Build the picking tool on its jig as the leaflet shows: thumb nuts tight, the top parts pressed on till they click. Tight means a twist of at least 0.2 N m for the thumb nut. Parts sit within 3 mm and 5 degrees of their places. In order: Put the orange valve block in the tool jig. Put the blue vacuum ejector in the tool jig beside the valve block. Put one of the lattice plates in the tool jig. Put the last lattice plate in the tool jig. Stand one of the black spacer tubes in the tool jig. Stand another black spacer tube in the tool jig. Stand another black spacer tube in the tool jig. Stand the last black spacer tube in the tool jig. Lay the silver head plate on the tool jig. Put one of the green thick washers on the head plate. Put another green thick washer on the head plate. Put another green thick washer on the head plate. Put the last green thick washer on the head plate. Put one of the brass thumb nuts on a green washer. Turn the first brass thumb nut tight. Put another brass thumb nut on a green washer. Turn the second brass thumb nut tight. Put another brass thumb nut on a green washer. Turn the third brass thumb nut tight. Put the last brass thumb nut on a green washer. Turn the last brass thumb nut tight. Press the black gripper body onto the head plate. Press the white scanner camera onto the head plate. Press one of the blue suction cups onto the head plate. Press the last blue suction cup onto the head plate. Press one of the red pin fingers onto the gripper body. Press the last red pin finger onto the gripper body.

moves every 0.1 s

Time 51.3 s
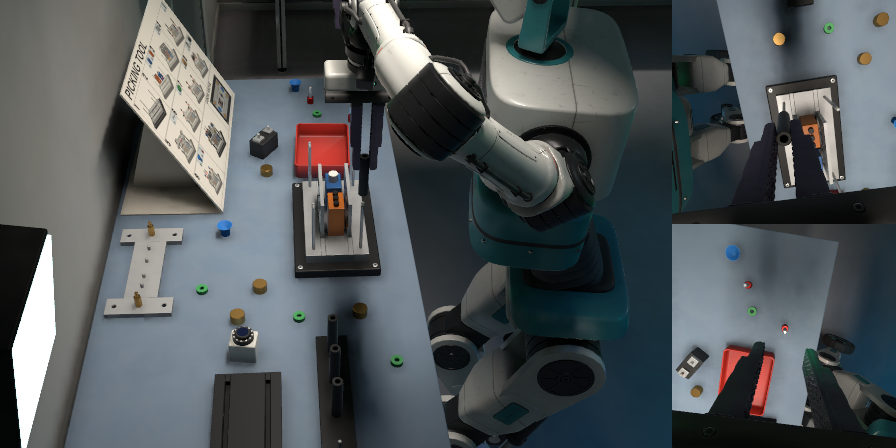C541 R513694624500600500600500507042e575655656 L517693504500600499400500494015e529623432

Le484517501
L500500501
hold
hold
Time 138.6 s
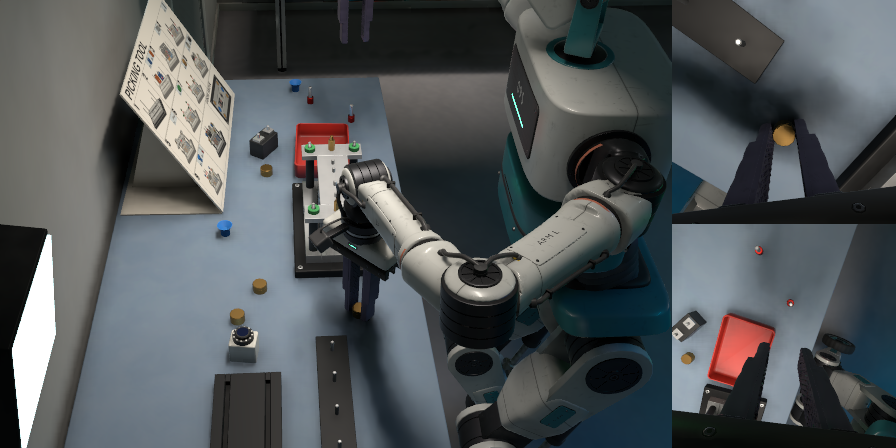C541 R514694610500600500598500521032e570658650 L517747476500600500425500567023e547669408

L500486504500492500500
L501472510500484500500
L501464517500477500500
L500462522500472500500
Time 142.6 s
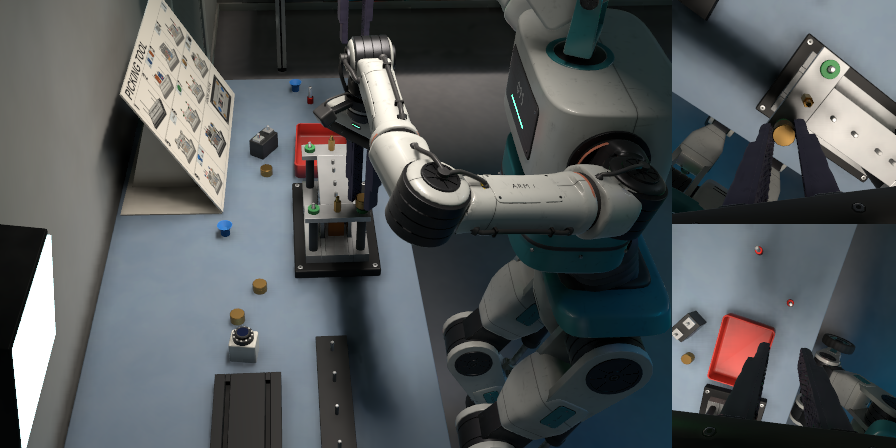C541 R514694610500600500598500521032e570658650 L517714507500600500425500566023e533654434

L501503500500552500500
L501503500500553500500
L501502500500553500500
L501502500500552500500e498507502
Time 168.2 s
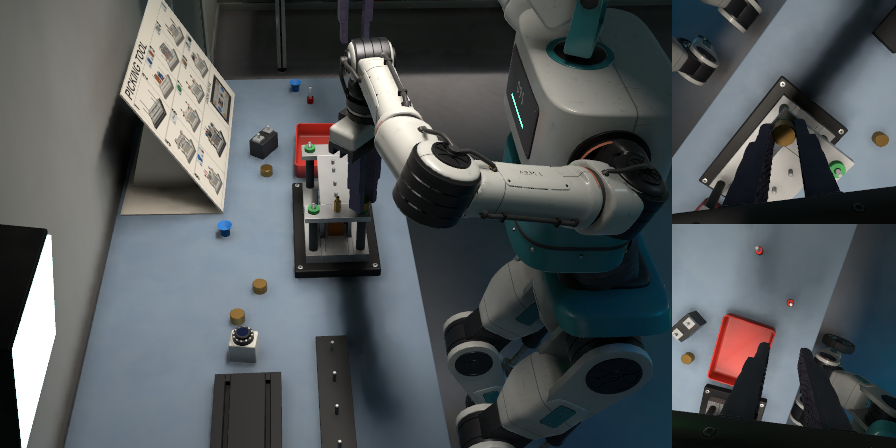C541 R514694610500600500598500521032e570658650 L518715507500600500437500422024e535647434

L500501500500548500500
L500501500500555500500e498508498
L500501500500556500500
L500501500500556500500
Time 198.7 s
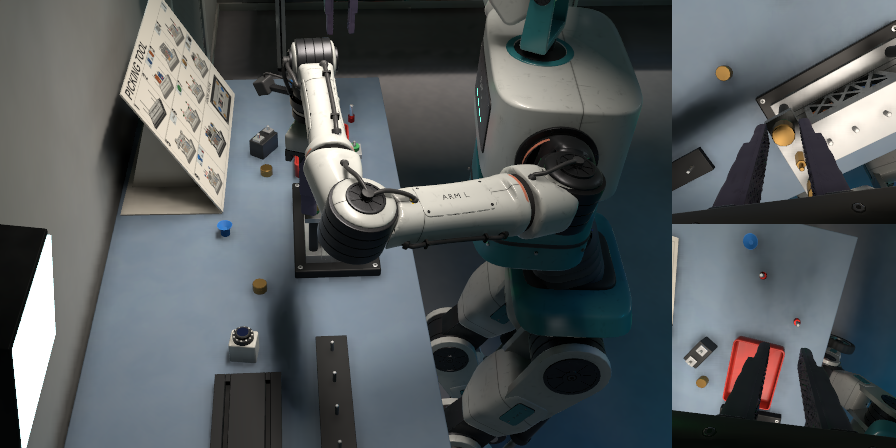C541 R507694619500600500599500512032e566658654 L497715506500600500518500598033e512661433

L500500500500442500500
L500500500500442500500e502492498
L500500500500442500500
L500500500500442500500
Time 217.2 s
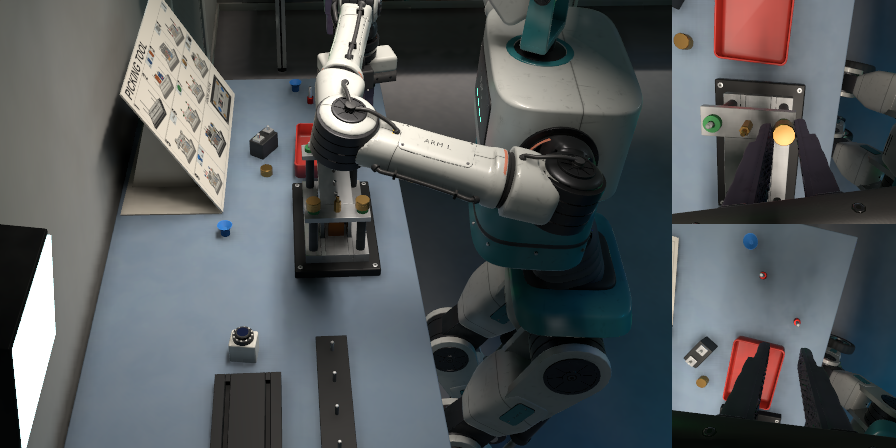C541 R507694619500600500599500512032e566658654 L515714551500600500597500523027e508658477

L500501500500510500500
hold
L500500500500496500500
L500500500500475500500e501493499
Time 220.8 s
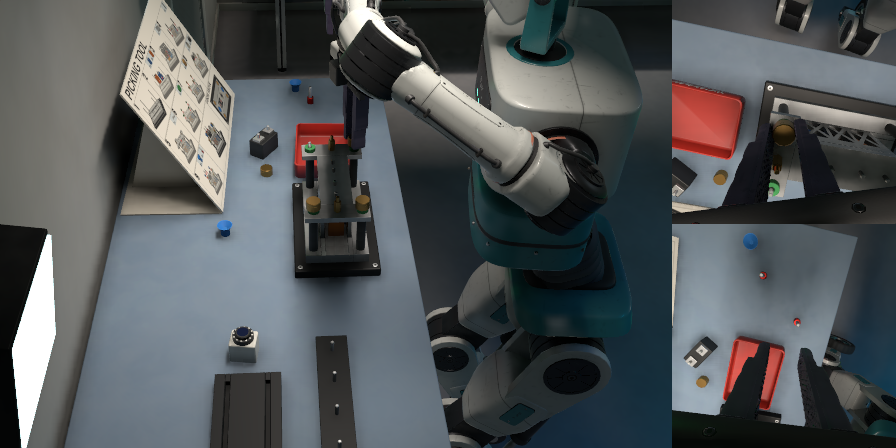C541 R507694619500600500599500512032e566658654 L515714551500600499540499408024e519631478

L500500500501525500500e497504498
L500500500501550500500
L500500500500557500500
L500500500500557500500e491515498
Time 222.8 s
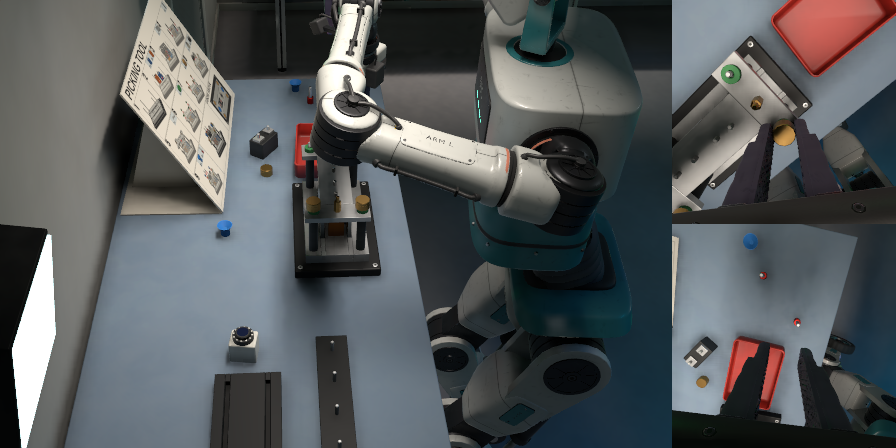C541 R507694619500600500599500512032e566658654 L515714551500600500559500580024e509656476

L500500500500558500500
L500500500500554500510
L500500500500533500500
L500500500500511500500
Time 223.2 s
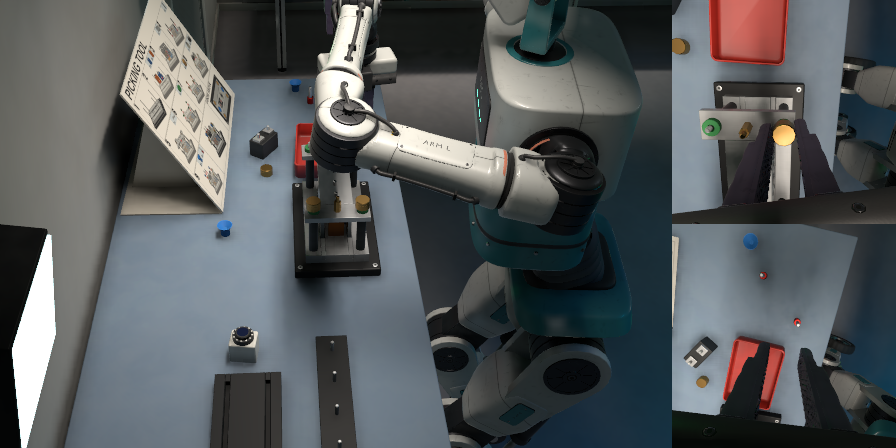C541 R507694619500600500599500512032e566658654 L515714551500600500598500520024e508659477

hold
L500500500500496500500e501494500
L500500500500475500500
L500500500500453500500
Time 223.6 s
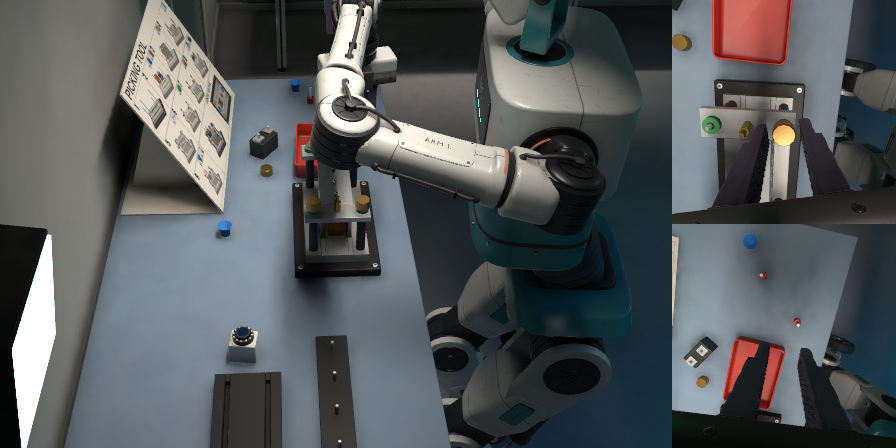C541 R507694619500600500599500512032e566658654 L515714551500600500594500535034e508658476

L500500500500443500500
L500499500500442500500e502491500
L500500500500442500500
L500500500500442500500
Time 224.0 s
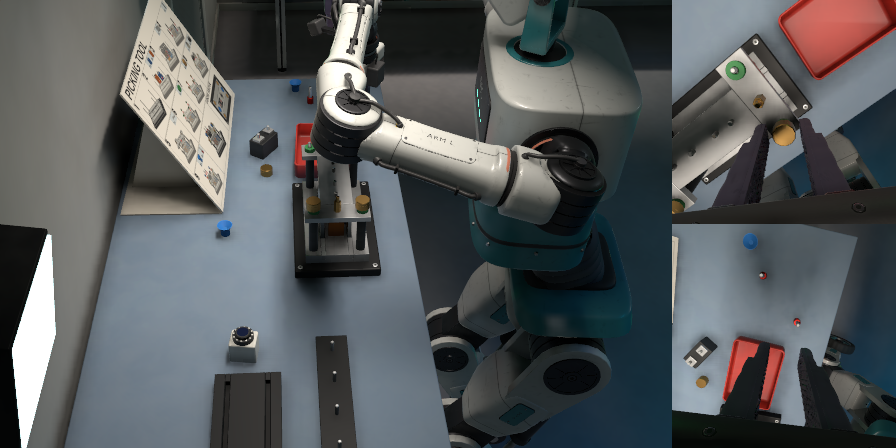C541 R507694619500600500599500512032e566658654 L514714551500600500533500595034e509655476

L500500500500442500500e502490500
L500500500500442500500
L500500500500442500500e503489500
L500500500500442500500
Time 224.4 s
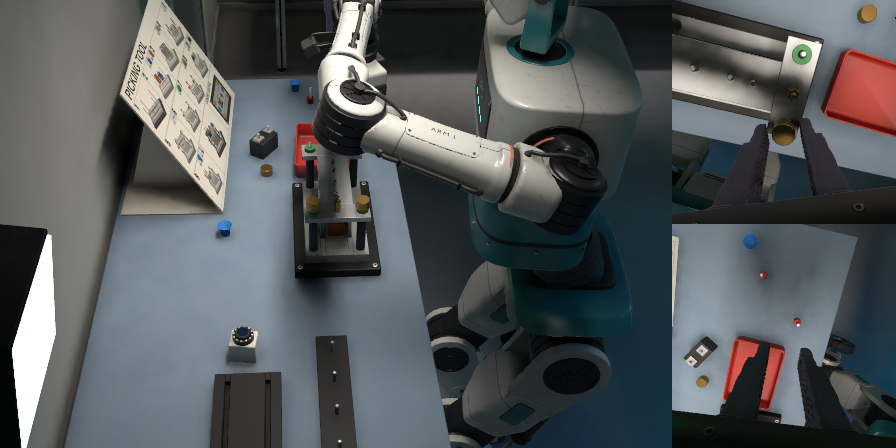C541 R507694619500600500599500512032e566658654 L515714551500600500447500585034e510651476

L500499500500442500500e504488501
L501500500500442500500
L500500500500442500500
L500500500500442500500e505487500
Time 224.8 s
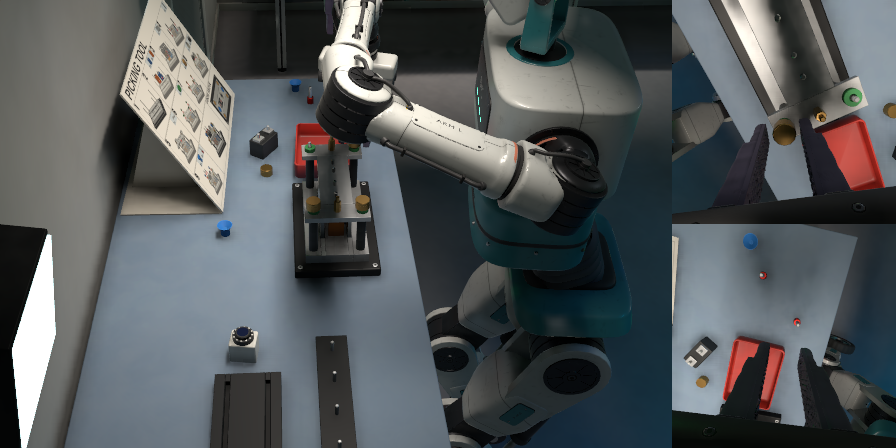C541 R507694619500600500599500512032e566658654 L515714551500600500401500511034e512646476

L500500500500442500500
L500500500500442500500e506487500
L500500500500442500500
L500499500500442500500e507486501
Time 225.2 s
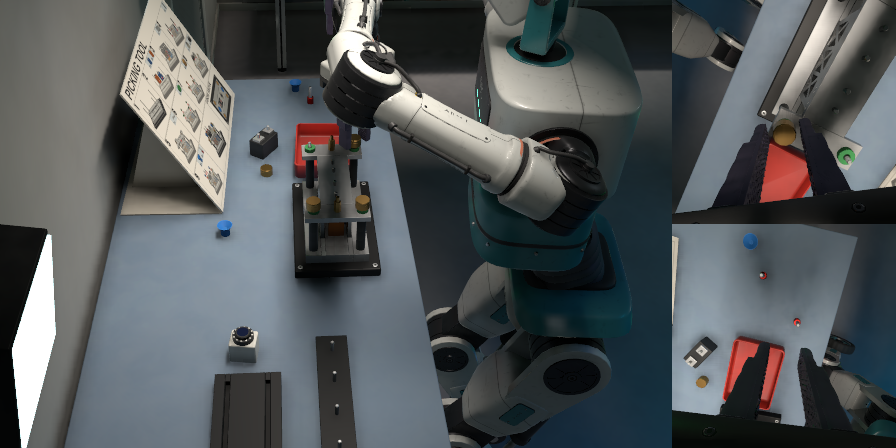C541 R507694619500600500599500512032e566658654 L515714551499600500429499429034e514640476

L500500500501442500500
L500500500501442500500e508485501
L500500500500442499500
L500500500500446500466e509485503
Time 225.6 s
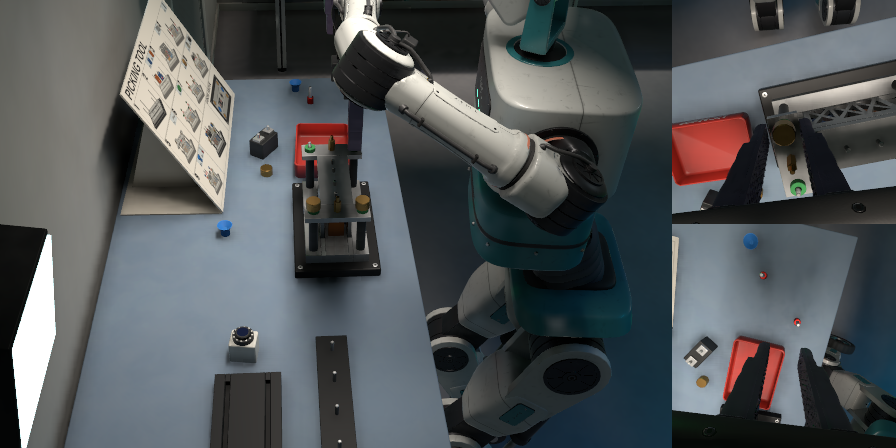C541 R507694619500600500599500512032e566658654 L515714551500600500511500401034e518634477

L500500500500467500500
hold
L500500500500499500500
hold
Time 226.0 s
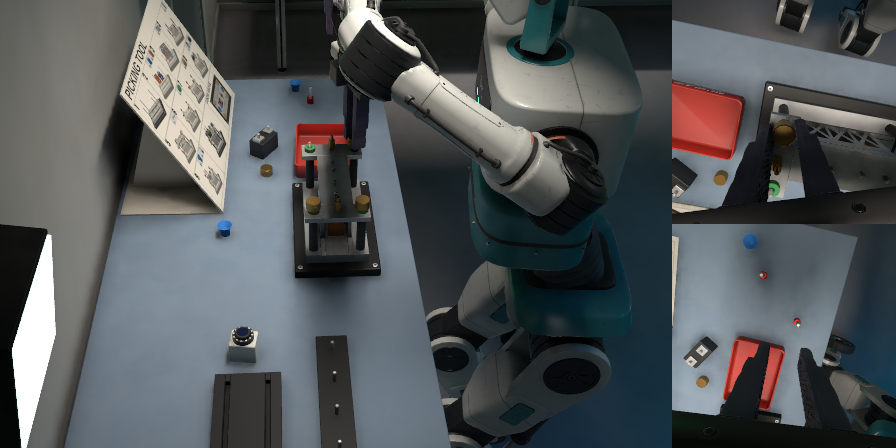C541 R507694619500600500599500512032e566658654 L515714551500600500540500408024e519631478

hold
hold
hold
L500500500500525500500
L500500500500550500500e492513496
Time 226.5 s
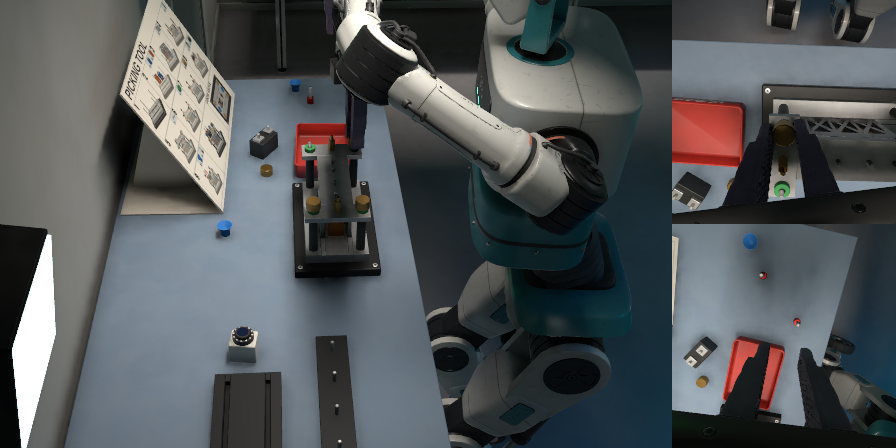C541 R507694619500600500599500512032e566658654 L515714551500600499525500403023e518633477

L500500500500557500500
L500500500500557500500e491515497
L500500500500558499500
L500500500500558500500e493514499
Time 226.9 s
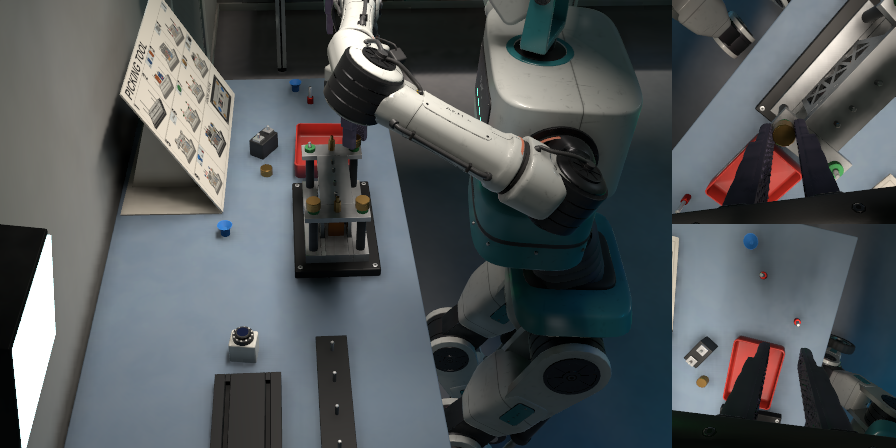C541 R507694619500600500599500512032e566658654 L515714551500600500432500427023e514639476

L500500501500558500500
L500500501500558500500e495512499
L500500501500558500500
L500500501500558499500e495512500
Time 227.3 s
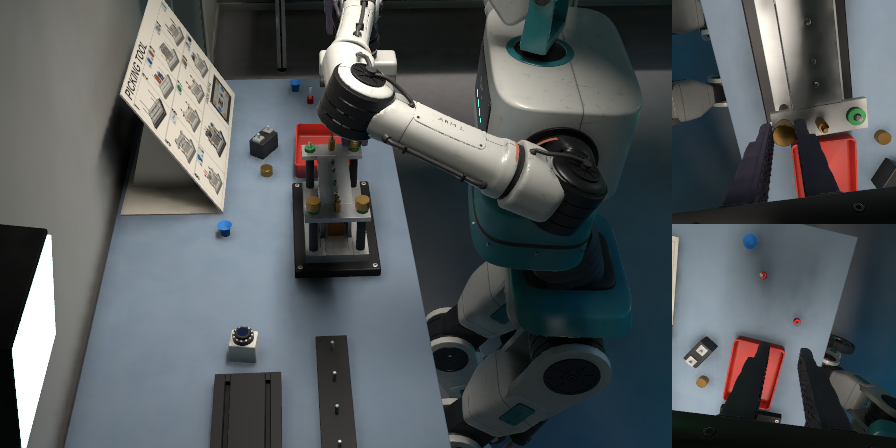C541 R507694619500600500599500512032e566658654 L515714551500600500400500507023e512645476

L500500501500558499500
L500500501500558500500
L500500501500559500500e497510500
L500500501500559499500
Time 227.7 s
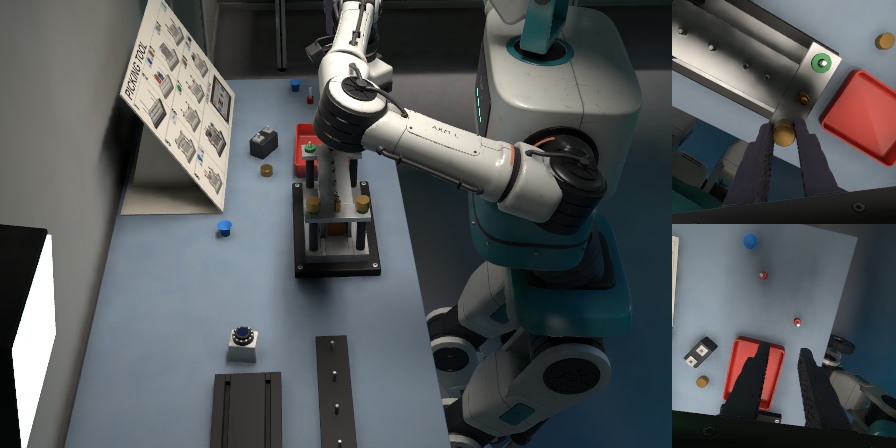C541 R507694619500600500599500512032e566658654 L514714551500600500444500583023e510650476

L500500500500558499500e498508500
L500500500500558500500
L501500500500558500500
L501500500500558500500e498508501
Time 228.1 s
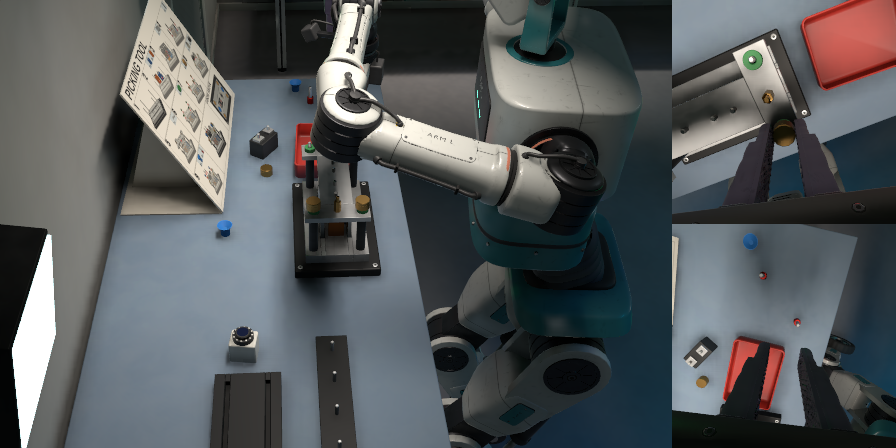C541 R507694619500600500599500512032e566658654 L514714551500600500529500596023e509655476

L501500500500558500500
L500500500500558500500
L500500500500558500500e499506501
L500500500500554500510
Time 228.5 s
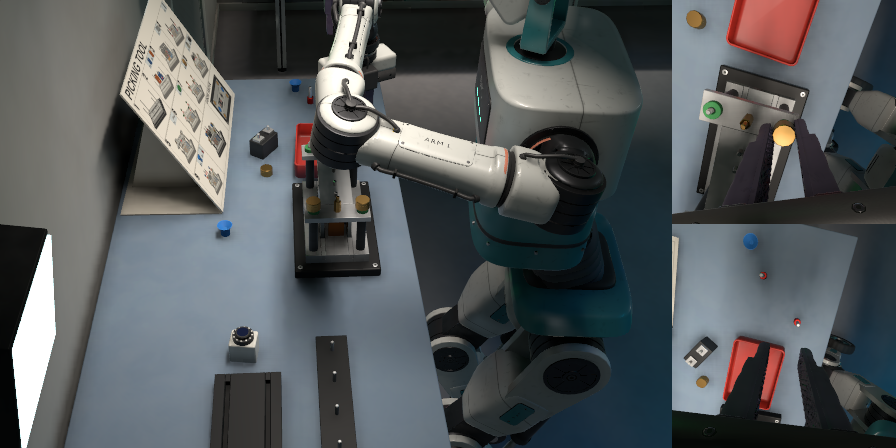C541 R507694619500600500599500512032e566658654 L515714551500600500593500538023e508658477

L500500500500533500500
L500500500500511500500
L500500500500502500500
L500500500500496500500
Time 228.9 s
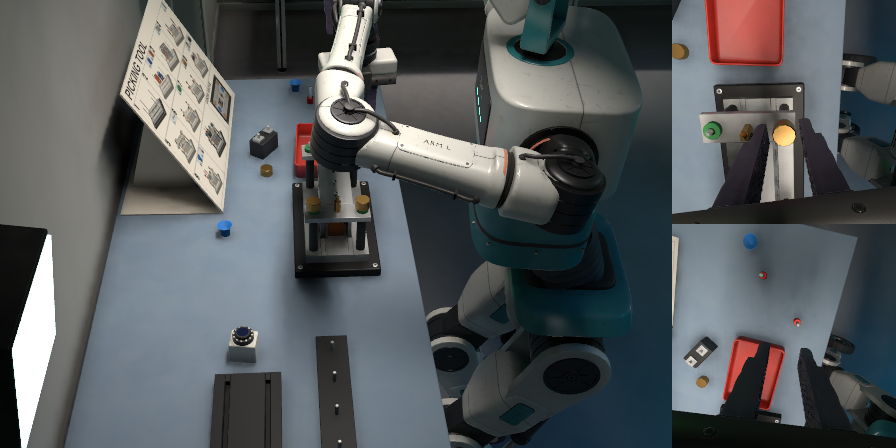C541 R507694619500600500599500512032e566658654 L514714551500600500598500520033e508659477

L500500500500475500500
L500500500500453500500e501493498
L500500500500443500500
L500500500500442500500e502491499
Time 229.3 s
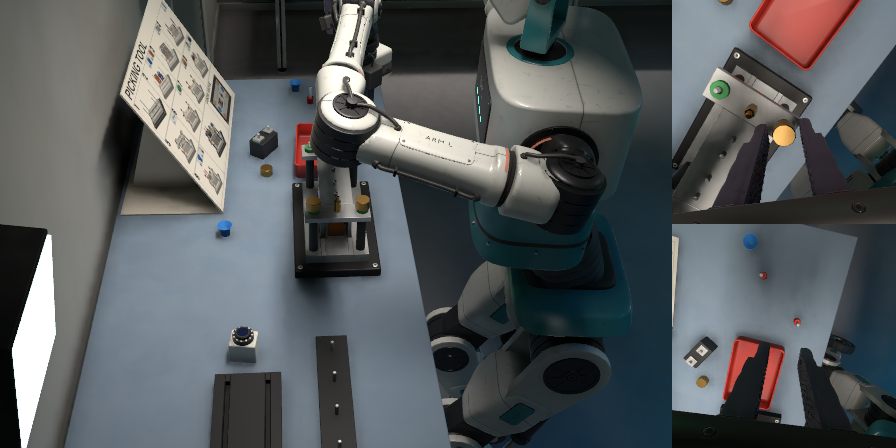C541 R507694619500600500599500512032e566657654 L515714551500600500562500579033e509657477

L500500500500442500500
L500500499500442500500
L500499500500442500500e502490498
L500500500500442500500
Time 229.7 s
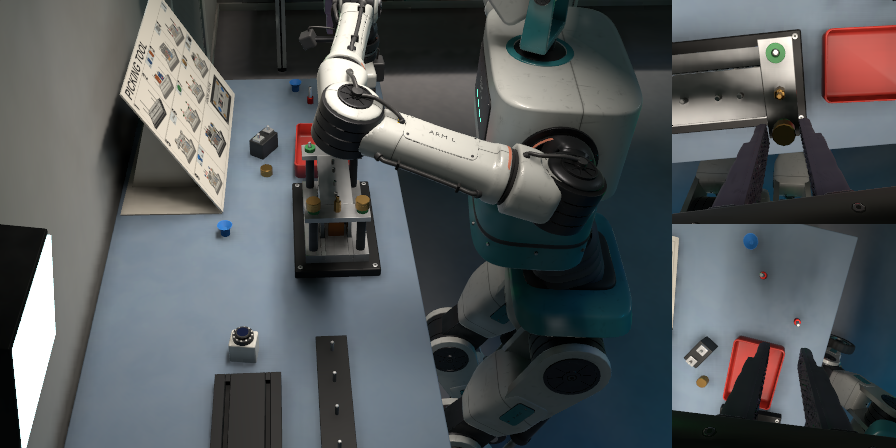C541 R507694619500600500599500513032e566658654 L514714551500600500477500597033e509653476

L500500500500442500500
L500500500500442500500e503489499
L500500500500442500500
L501500500500442500500
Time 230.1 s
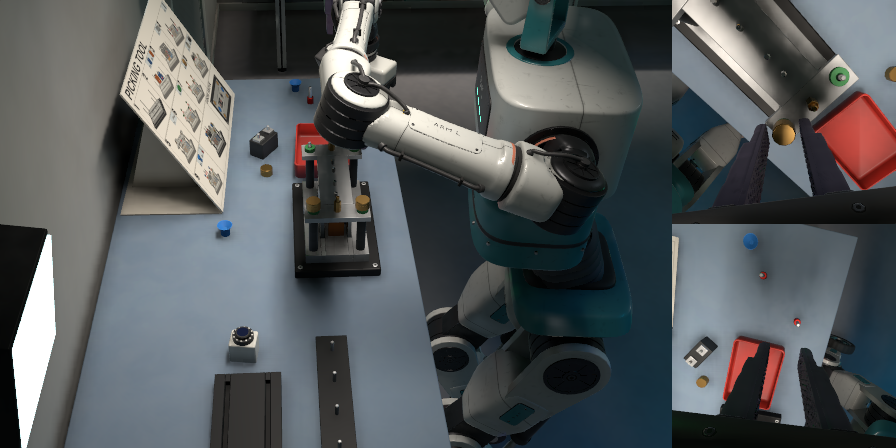C541 R507694619500600500599500512032e566657654 L515714551500600500415500553033e511649476

L500500500500442500500e504489500
L500499500500442500500
L500500500500442500500e506485500
L500500500500442500500
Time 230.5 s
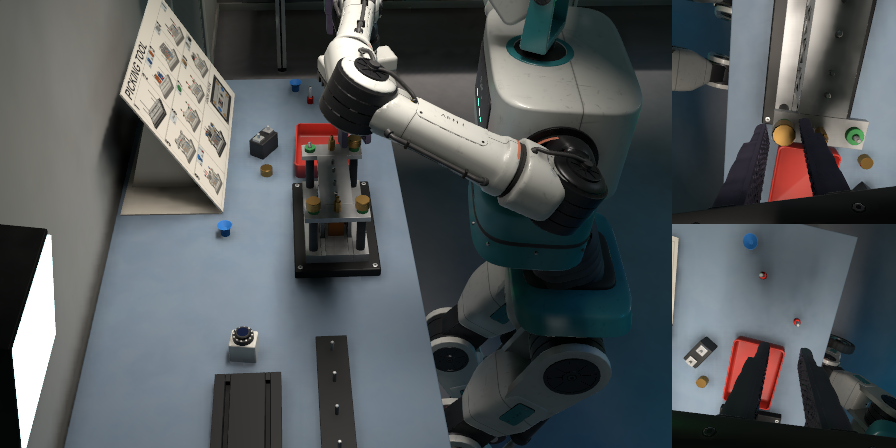C541 R507694619500600500599500512032e566658654 L515714551500600500410500456033e513643476

L500500500500442500500
L500500500500442500500e506487501
L500500500500442500500
L500499501501442500500e508485501
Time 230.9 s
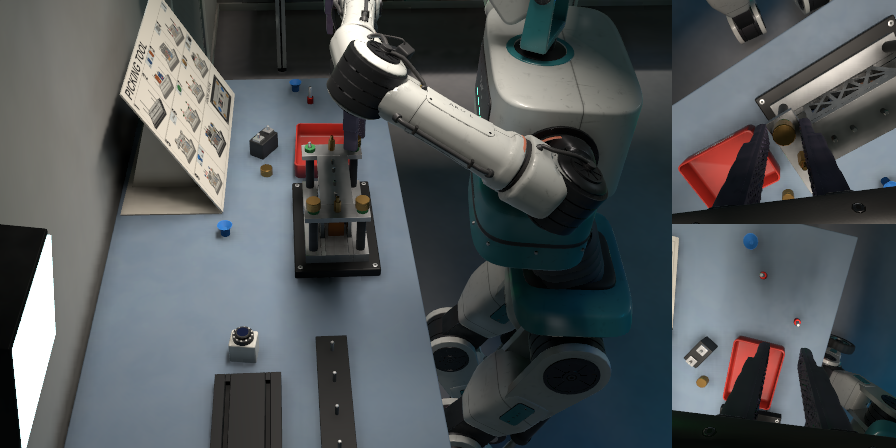C541 R507694619500600500599500512032e566657654 L515714551500600499478499402033e515637477

L500500500501442500500
L500500499500446500466e510485502
L500500500500467500500
L500499501500489500500
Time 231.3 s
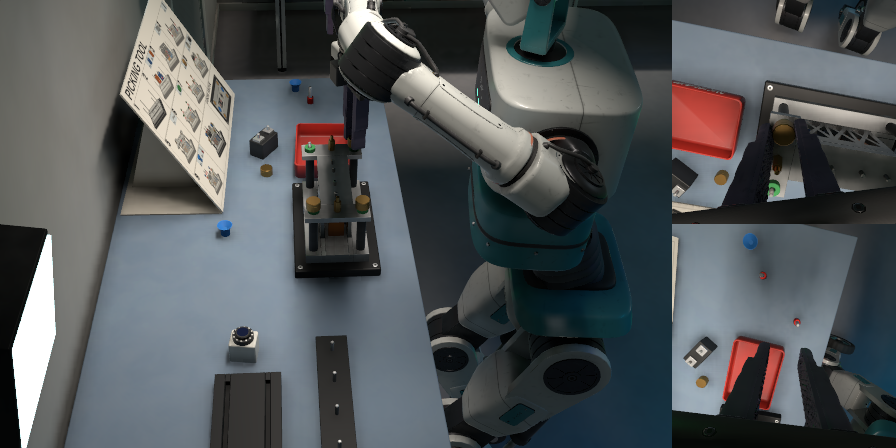C541 R508694619500600500599500512032e566658654 L514714551500600500540500408024e519632477

hold
L500500500
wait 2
L500500500500525500500
L500500500500550500500e491514497
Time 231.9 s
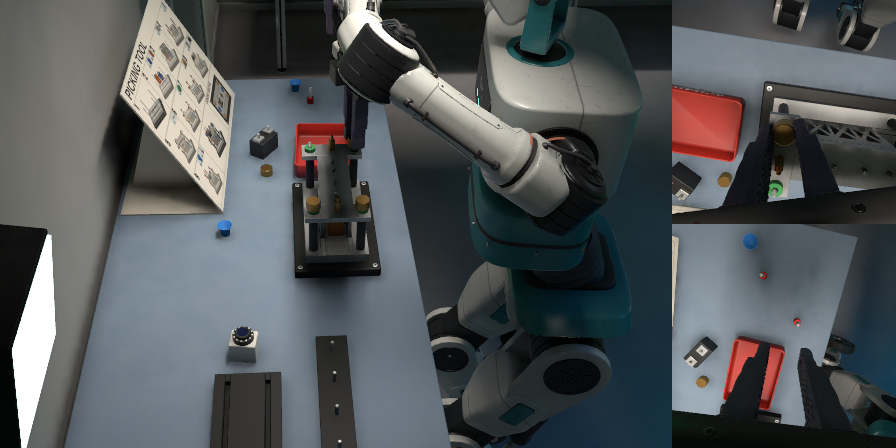C541 R507694619500600500599500512032e566658654 L514714551500600500535500406023e518633477

L500500500500558499500
L500500500500558499500e491515498
L500500500500558500500
L500500500500558500500e493514499
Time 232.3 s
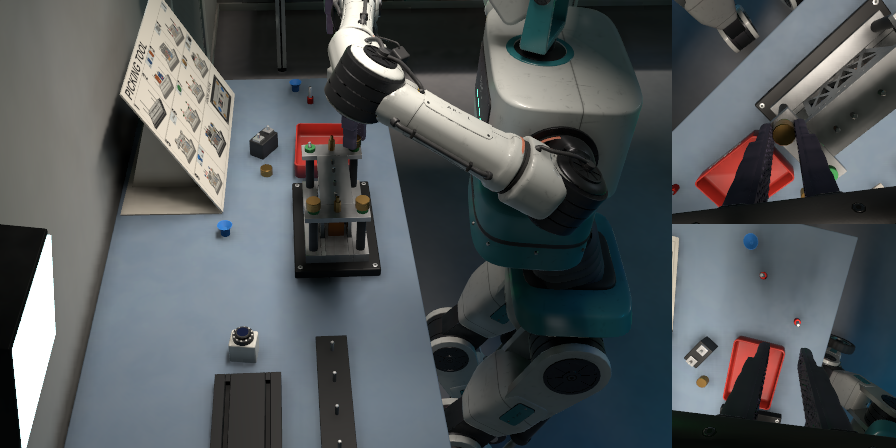C541 R507694619500600500599500512032e566658654 L515714551500600500440500420023e514640476

L500500500500558500500
L500500500500558500500e495512499
L500500500500558500500
L500500500500558500500e496511500
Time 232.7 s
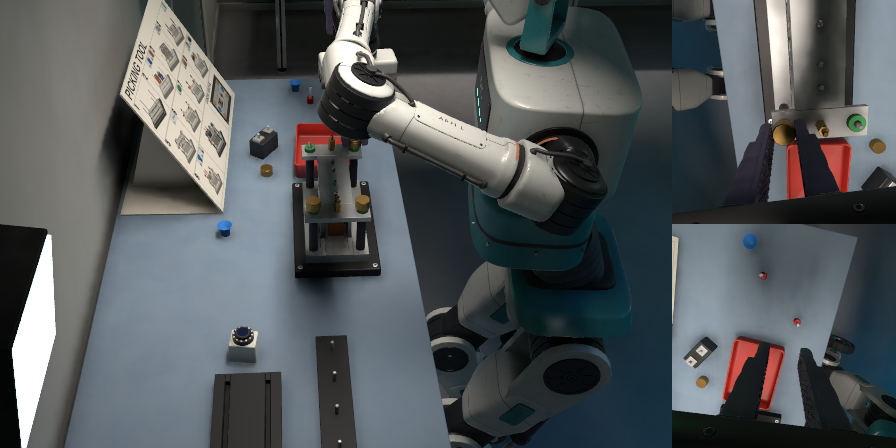C541 R507694619500600500599500512032e566658654 L515714551500600500400500497023e512646476

L500500500500558500500
L500500500500558500500
L500500500500558500500e497509501
L500500500499558500500
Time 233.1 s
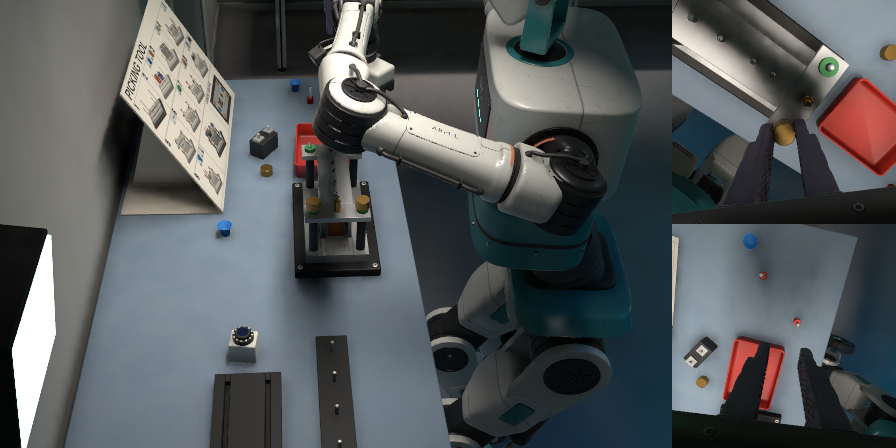C541 R507694619500600500599500512032e566658654 L515715551500600500435500576023e510651476

L500500500499558500500
L500500500500558500500e498508501
L500500500500558499500
L500500500500558500500
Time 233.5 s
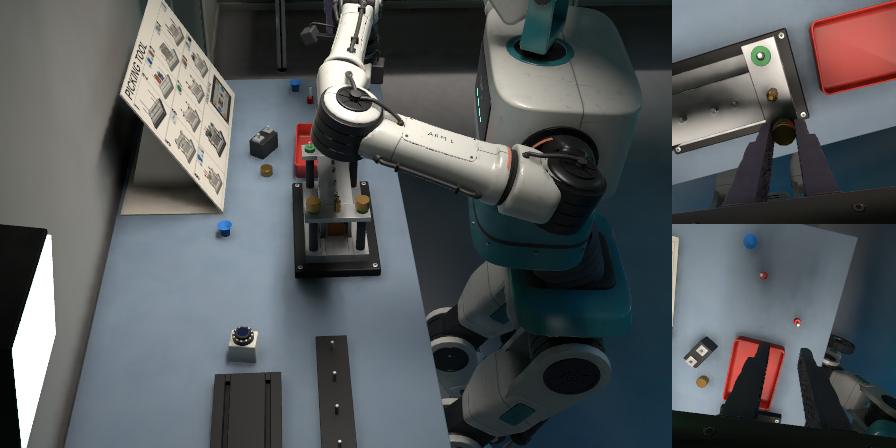C541 R507694619500600500599500512032e566658654 L515715551500600500507500600023e509655476

L500500500500558500500e499506501
L500500500500558500500
L500500500500558500500
L500500500500554500510e499505502
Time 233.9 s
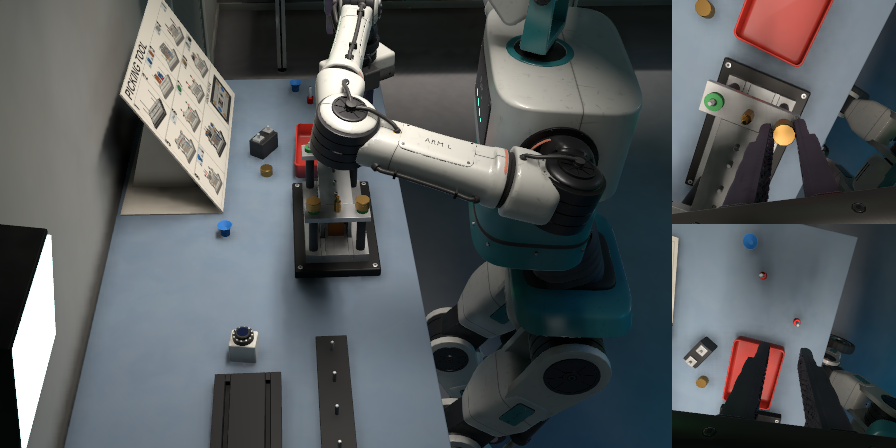C541 R507694619500600500599500512032e566658654 L515715551500600500588500547023e508659477

L500500500500534500500
hold
hold
L500500500500496500500
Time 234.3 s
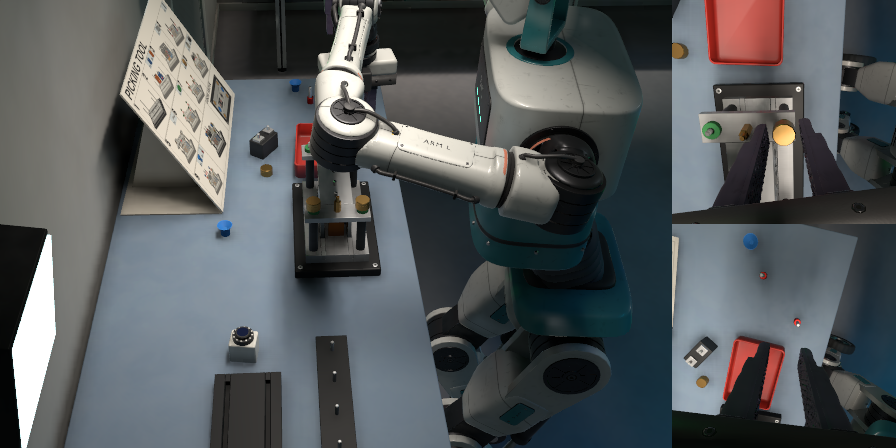C541 R507694619500600500599500512032e566657654 L515715551500600500598500519033e508659477

L500500500500475500500
L500500500500453500500
L500500500500444500500e502491501
L500500500500442500500
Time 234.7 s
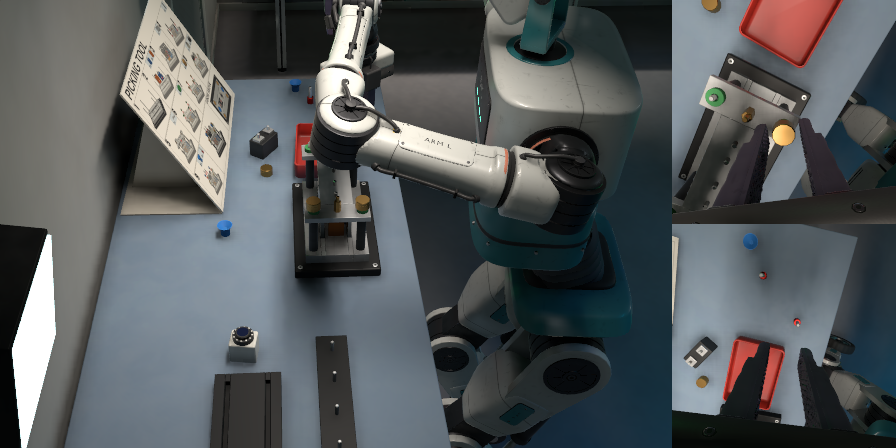C541 R507694619500600500599500512032e566658654 L515715551500600500571500571033e509657476

L500499500500442500500
L500500500500442500500e502491499
L500500500500442500500
L500500500500442500500
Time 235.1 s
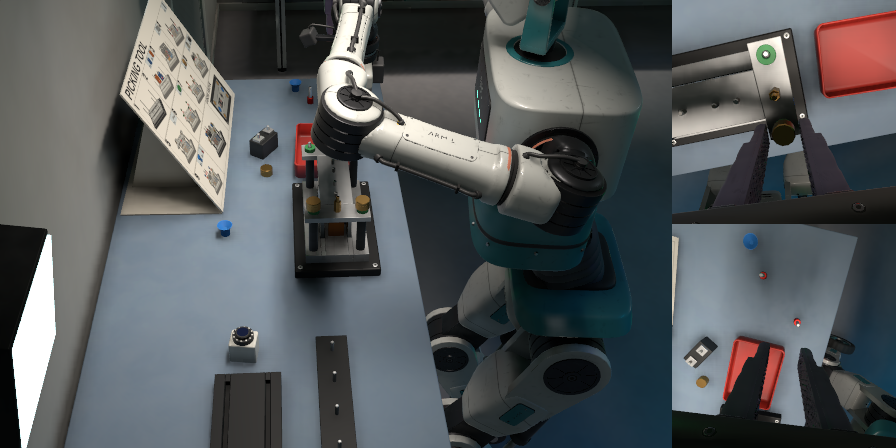C541 R507694619500600500599500512032e566658654 L515715551500600500489500599033e509654476

L500500500500442500500e502491500
L500499500500442500500
L500500500500442500500e504487501
L500500500500442500500
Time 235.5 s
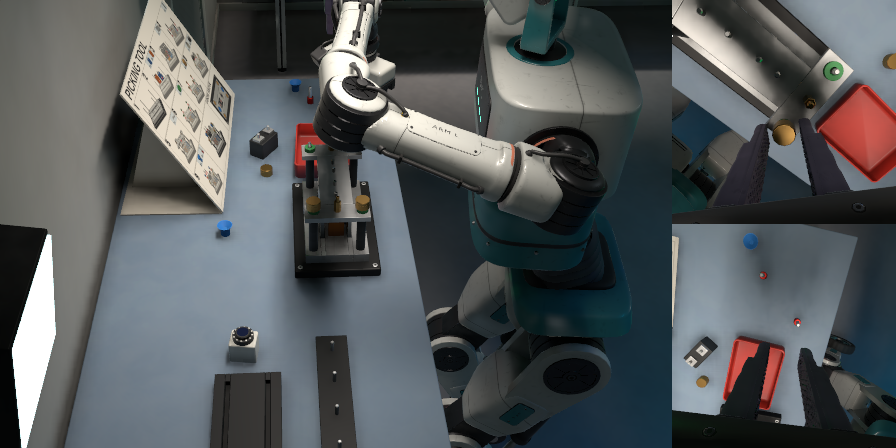C541 R507694619500600500599500512032e566658654 L515714551500600500422500562033e511649476

L500500500500442500500
L500500500500442500500e504489500
L500500500500442500500
L501500500500442500500e505487500
